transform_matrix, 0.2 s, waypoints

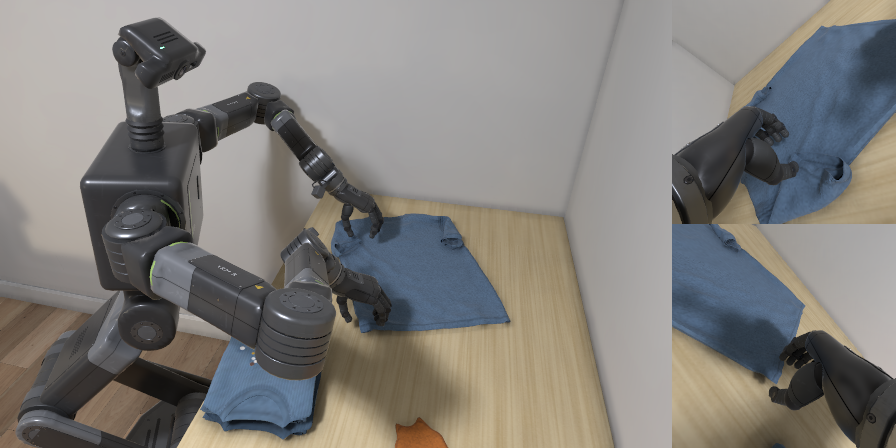R 425 -134 42, 7 1 -100, 100 2 7, 45, tips 15 17 124, 21 77 125, 4 77 125, -12 78 122, -28 80 109. L 474 179 45, 7 -2 -100, -96 26 -7, 42, tips 15 -19 124, 21 -75 125, 4 -75 125, -13 -75 122, -27 -77 109. Base. Camera 278 -937 791, 10 84 -54, 99 -12 -1
right matrix: -0.019 0.997 0.072 0.425 1.000 0.018 0.009 -0.134 0.008 0.073 -0.997 0.042; gripper: 0.045; thumb: 0.015 0.017 0.124; index: 0.021 0.077 0.125; middle: 0.004 0.077 0.125; ring: -0.012 0.078 0.122; little: -0.028 0.080 0.109
left matrix: -0.262 -0.962 0.070 0.474 -0.965 0.261 -0.023 0.179 0.004 -0.073 -0.997 0.045; gripper: 0.042; thumb: 0.015 -0.019 0.124; index: 0.021 -0.075 0.125; middle: 0.004 -0.075 0.125; ring: -0.013 -0.075 0.122; little: -0.027 -0.077 0.109
base: 0.000 0.000 0.000

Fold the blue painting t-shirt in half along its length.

right matrix: -0.024 0.997 0.073 0.425 1.000 0.023 0.009 -0.134 0.007 0.073 -0.997 0.034; thumb: 0.015 0.018 0.124; index: 0.021 0.076 0.125; middle: 0.004 0.076 0.125; ring: -0.012 0.077 0.122
left matrix: -0.257 -0.964 0.069 0.474 -0.966 0.256 -0.022 0.179 0.004 -0.072 -0.997 0.035; thumb: 0.015 -0.018 0.124; ring: -0.013 -0.076 0.122; little: -0.027 -0.078 0.109
